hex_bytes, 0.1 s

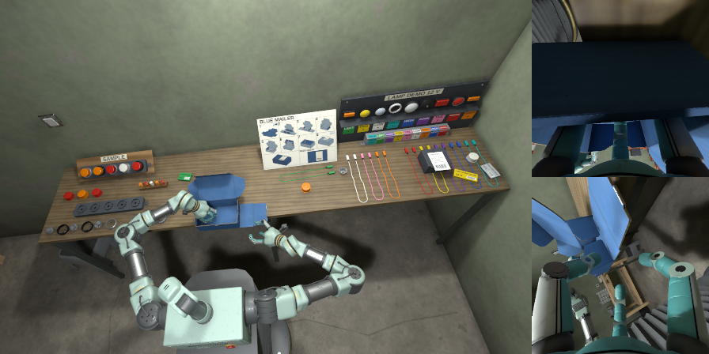R -187 1365 577, -75 43 51, -13 66 -74, 61, tips 0 -39 147, 34 19 147, -33 19 147. L -426 1374 676, 32 94 9, -53 10 85, 0, tips 0 4 142, 4 -6 143, -7 -4 146. Base. Camera 2238, -9 83 55, 99 10 0

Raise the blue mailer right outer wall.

7FC8087F980A7FC7E990F800800800800800800800800800800800800800800800FDC800800800800800800800800800800800800
